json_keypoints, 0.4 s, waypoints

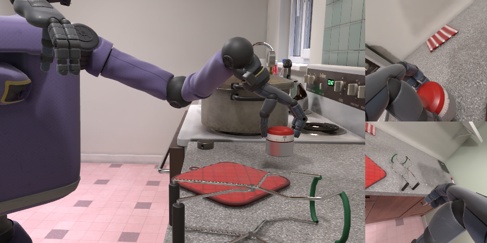R 410 62 239, 0 0 -100, 100 0 0, 83, tips 17 -11 104, 26 92 107, 7 92 107. L 548 513 85, 1 0 -100, -57 -82 -1, 54, tips 16 -6 106, 26 -75 107, 7 -75 107. Camera 993 -158 254, -75 64 -19, 65 76 0
{"right": {"points": [409.9, 61.9, 358.9, 358.3, 61.7, 239.0, 460.9, 61.8, 238.7], "thumb": [16.7, -10.8, 104.2], "index": [26.3, 91.7, 106.6], "middle": [7.2, 91.7, 106.6]}, "left": {"points": [547.2, 512.8, 205.4, 527.0, 482.9, 85.2, 569.4, 543.4, 85.7], "thumb": [15.7, -5.9, 106.0], "index": [26.3, -75.4, 106.7], "middle": [7.2, -75.4, 106.7]}}

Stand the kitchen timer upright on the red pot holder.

{"right": {"points": [422.8, 64.0, 343.2, 370.5, 74.7, 224.1, 473.1, 76.1, 223.4]}, "left": {"points": [529.7, 380.4, 206.9, 517.9, 354.4, 86.7, 543.6, 407.3, 87.1], "thumb": [19.7, -37.0, 100.0], "index": [26.3, -53.1, 102.5], "middle": [7.2, -63.1, 105.5]}}
